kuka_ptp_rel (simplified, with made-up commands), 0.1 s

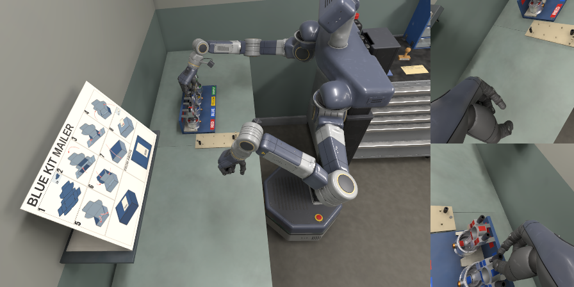R joints 32 76 -61 62 77 -72 -23, 649 -161 171, 3 1 -100, 71 71 3, 1, tips 16 36 125, 16 60 125, 7 44 67, -10 42 59, -21 40 53. L joints 78 87 -63 96 92 -96 -7, 419 372 241, -24 11 -96, -88 40 26, 12, tips 15 -27 124, 15 -65 125, 7 -43 74, -10 -40 66, -22 -39 60. Torso joints 591. Base. Camera 408 928 1074, 9 -64 -77, -100 -3 -9

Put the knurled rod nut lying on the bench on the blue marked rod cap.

R: PTP_REL {A1 0.01, A2 -0.16, A3 -0.19, A4 0.10, A5 -0.33, A6 0.03, A7 0.34}
R: GRIP(0.0)
L: GRIP(11.7)
